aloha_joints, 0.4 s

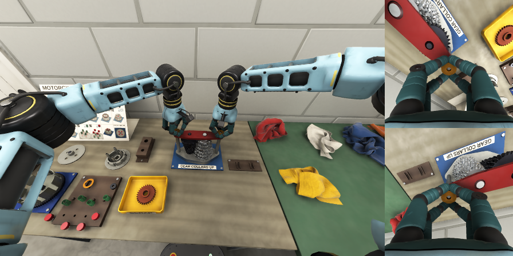R joints 127 27 -128 94 -58 71 163, 492 -133 179, 0 0 -100, 38 93 0, 0, tips 19 -5 130, 19 7 131, -19 5 130, -19 -5 130. L joints 99 20 -93 82 -82 91 -164, 507 48 180, 0 0 -100, -70 71 0, 0, tips 20 6 129, 19 -8 130, -19 -7 129, -19 7 130. Torso joints 719. Base. Head -2 45. Camera 137 -4 562, 71 -3 -70, -4 -100 0
[1.734, 0.349, -1.620, 1.429, -1.423, 1.596, -2.855, 0.00, 0.020, 0.006, 0.129, 0.019, -0.008, 0.130, -0.019, -0.007, 0.129, -0.019, 0.007, 0.130, 2.212, 0.480, -2.238, 1.649, -1.007, 1.247, 2.838, 0.00, 0.019, -0.005, 0.130, 0.019, 0.007, 0.131, -0.019, 0.005, 0.130, -0.019, -0.005, 0.130, 0.719, 0.000, 0.000, 0.000, -0.038, 0.778]

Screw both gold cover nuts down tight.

[1.748, 0.349, -1.615, 1.425, -1.411, 1.609, -2.757, 0.00, 0.019, 0.006, 0.128, 0.019, -0.003, 0.127, -0.019, -0.005, 0.127, -0.019, 0.003, 0.127, 2.220, 0.493, -2.219, 1.659, -1.017, 1.263, 2.752, 0.00, 0.018, -0.004, 0.129, 0.019, 0.002, 0.128, -0.019, 0.002, 0.128, -0.019, -0.002, 0.128, 0.719, 0.000, 0.000, 0.000, -0.037, 0.778]
